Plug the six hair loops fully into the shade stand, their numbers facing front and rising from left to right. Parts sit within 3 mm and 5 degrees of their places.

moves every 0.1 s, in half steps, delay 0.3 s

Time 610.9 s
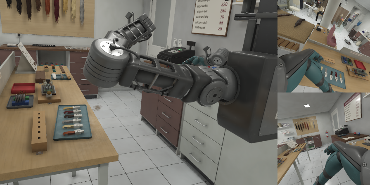C516 R572548572427564522509477597096t515488623i521606624m504606625r487607622e669590532 L470530496468558574574467558096t515512623i521394624m504394625r487393622e483521393

hold
B501500502
B502500507
B504500514
B506500522
B508500529
B511500537
B513499543
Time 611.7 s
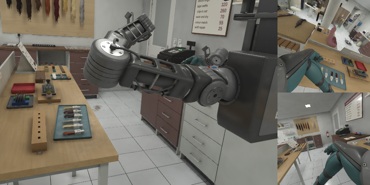C516 R569548572426564520506477597096t515488623i521606624m504606625r487607622e665590535 L468530493466558574573467560096t515512623i521394624m504394625r487393622e484521389

B516498550
B518498556
B520498562
B522496568
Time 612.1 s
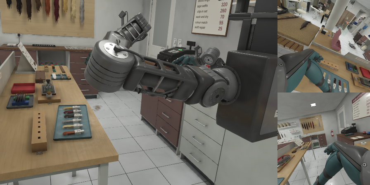C516 R553548570424564512496477597096t515488623i521606624m504606625r487607622e651590545 L461530481458558570566467567096t515512623i521394624m504394625r487393622e488521379

B523494573
B525492577
B527491580
B529489584
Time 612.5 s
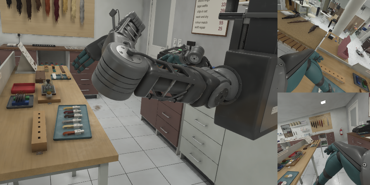C516 R528548564424564499479477595096t515488623i521606624m504606625r487607622e628590557 L454530460447558561553467578096t515512623i521394624m504394625r487393622e499521364

B529486587
B529484589
B528482590
B527480591
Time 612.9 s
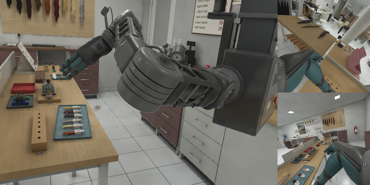C516 R496548551426564479455477586096t515488623i521606624m504606625r487607622e598590569 L451530431433558546531467589096t515512623i521394624m504394625r487393622e517521351

B526478592
B525477591
B523476590
B521475588
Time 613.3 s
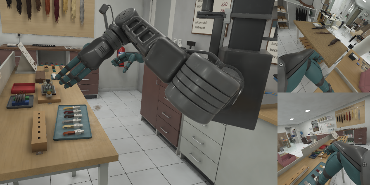C516 R474548535433564463437477574096t515488623i521606624m504606625r487607622e566590576 L457530408424558530511467594096t515512623i521394624m504394625r487393622e542521345

B518475587
B515475584
B513476580
B511477576
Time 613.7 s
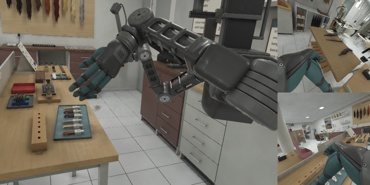C516 R457548513444564448421477556096t515488623i521606624m504606625r487607622e537590576 L472530386419558510487467594096t515512623i521394624m504394625r487393622e571521346

B509479571
B507480566
B505482561
B504484555
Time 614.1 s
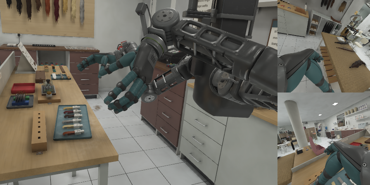C516 R450548491457564437410477537096t515488623i521606624m504606625r487607622e514590570 L492530371419558492467467588096t515512623i521394624m504394625r487393622e597521353

B503487549
B502488542
B501490535
B501492527
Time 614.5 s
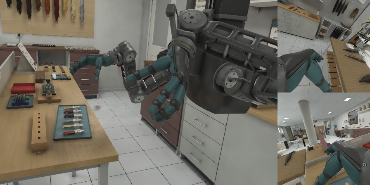C516 R450548473469564430405477521096t515488623i521606624m504606625r487607622e501590563 L513530362422558477451467581096t515512623i521394624m504394625r487393622e617521362

B501495520
B500497513
hold
hold
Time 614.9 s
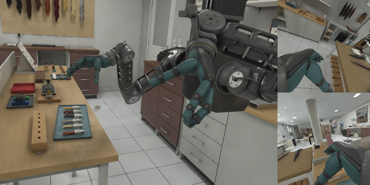C516 R451548465475564428404477513096t515488623i521606624m504606625r487607622e495590559 L523530359424558471445467577096t515512623i521394624m504394625r487393622e627521367

hold
hold
hold
hold
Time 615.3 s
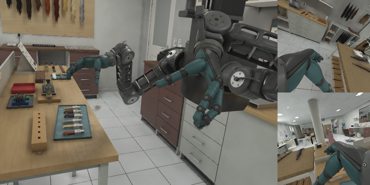C516 R452548463476564427403477512096t515488623i521606624m504606625r487607622e494590558 L525530359425558470444467576096t515512623i521394624m504394625r487393622e628521368

hold
Ri499500500m500493500r500499500
Ri497500500m500467494r500480501
Ri495500500m501445473r501448487
Ri495500500m502450457r502438457
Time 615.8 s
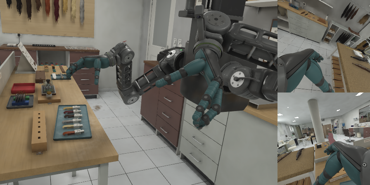C516 R452548463476564427403477512096t515488623i521606624m504606625r487607622e494590558 L525530359425558470444467576096t515512623i521394624m504394625r487393622e628521368

Rm502474461r502460447
hold
Rm500498493r501499488
Rm500499495r501500495
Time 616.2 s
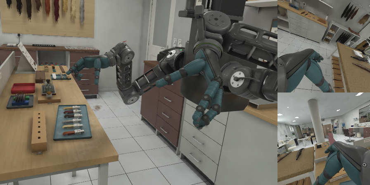C516 R452548463476564427403477512073t515488623i516605624m505547590r489544593e494590558 L525530359425558470444467576096t515512623i521394624m504394625r487393622e628521368

Rr500500497
Rt500506502i500488502
R499502506502504497500t500512502i500483502
R496506514507508493500t500511501i500485501
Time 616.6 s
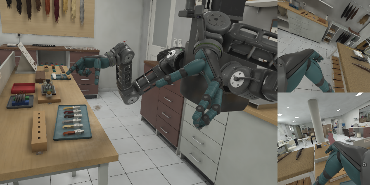C516 R452548463476564427403477512072t515488623i515605624m506543575r490540567e494590558 L525530359425558470444467576096t515512623i521394624m504394625r487393622e628521368

R489514529511514486500t500511500i500489500
R484524544516520479500t500509500i500489500
R478532557519524477500t500510500i500490500
R477536563519526477500t500510500i500496500
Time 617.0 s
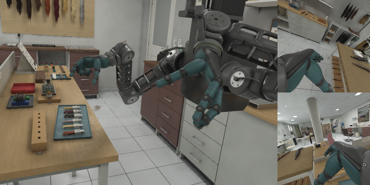C516 R451549465475567430403480514051t515500625i515588626m506543574r490540566e493589557 L525530359425558470444467576096t515512623i521394624m504394625r487393622e628521368

R476538565520526475500t500509500i500497500
R476538565520526475500t500501499i500494499
R476534561519524477500t501513498i502481496m500500497r500500497e489484514
R480530554517522480500t500503500i500496500m500501500r500500499e470456547
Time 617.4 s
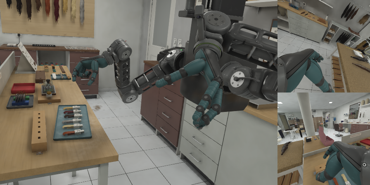C516 R447556477476579443405492529034t515512625i515578626m506543574r490540566e492587558 L525530359425558470444467576096t515512623i521394624m504394625r487393622e628521368

R480530551517522480500i499507501m500500501e451412590
R474534560518524478500r500500501e450384606
R472538567520526475500r500500501e465384594
R475540567519526474500e479402567
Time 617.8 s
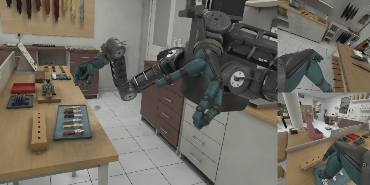C516 R443563489481588457410502544022t516519624i516568625m506544573r490540565e487579568 L525530358425558470444467576096t515512623i521394624m504394625r487393622e628521368

R474540564519526474500e487420546
R475542562519526474500e492430535
R475542562520524475500e494438525
R475544562520524475500e495444516
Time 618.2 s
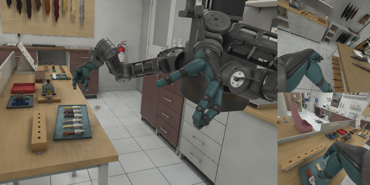C516 R438572502490596472420509560028t515517625i515577625m506543574r490540566e482559583 L525530359425558470444467576096t515512623i521394624m504394625r487393622e628521368

R473546561520524475500e496454510
R474546560519526477500e496460502
R474548560519526477500e494464494
R474550560519526477500e492470486
